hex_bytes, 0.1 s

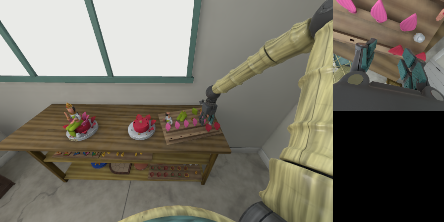R 281 588 635, 0 100 -3, 97 1 26, 62. Base. Head -19 38. Camera 701, 0 61 79, 100 0 0

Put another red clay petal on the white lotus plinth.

7D285781D80080080071B800800800800800
